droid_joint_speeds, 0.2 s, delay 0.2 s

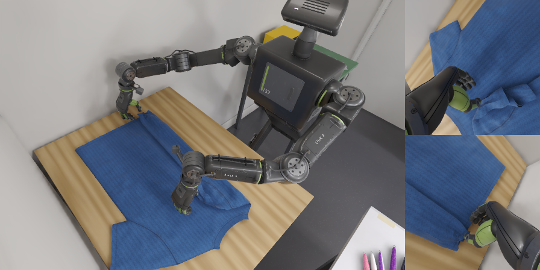R joints 43 55 -26 74 59 -95 1, 469 -476 56, -49 0 -87, 87 -1 -49, 32, tips 15 23 124, 21 70 125, 4 70 125, -13 71 121, -27 72 110. L joints 72 5 -67 54 58 -89 34, 564 21 57, -48 9 -87, -86 14 49, 32, tips 15 -23 125, 21 -70 126, 4 -70 125, -13 -70 122, -27 -72 109. Torso joints 391. Base. Camera 873 337 875, -50 -46 -74, -73 68 6

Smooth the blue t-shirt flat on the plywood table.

[0.03, 0.05, 0.12, 0.15, -0.02, 0.19, 0.04, 0.67, 0.000, 0.000, 0.000, 0.000, 0.000, 0.000, 0.000, 0.000, 0.000, 0.000, 0.000, 0.000, 0.000, 0.000, 0.000, 0.14, 0.19, -0.13, 0.41, -0.03, 0.12, 0.25, 0.67, 0.000, 0.000, 0.000, 0.000, 0.000, 0.000, 0.000, 0.000, 0.000, 0.000, 0.000, 0.000, 0.000, 0.000, 0.000, -0.001, 0.000, 0.000, 0.00]
